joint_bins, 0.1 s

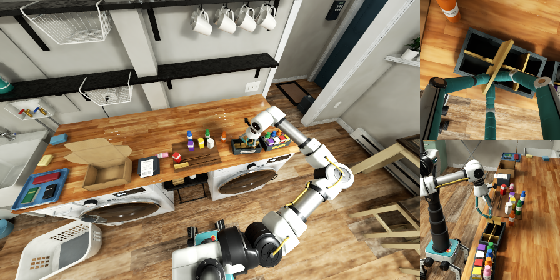R joints 121 67 -106 97 -88 87 -48, 559 -359 1169, 29 -4 -96, -23 -97 -3, 7, tips 0 -6 200, 10 6 200, -9 6 200. Torso joints 418. Camera 57 -24 1935, 59 -10 -80, -18 -98 -1

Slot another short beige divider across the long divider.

126 131 129 128 128 126 120 10 128 128 128 128 128 128 128 128 128 128
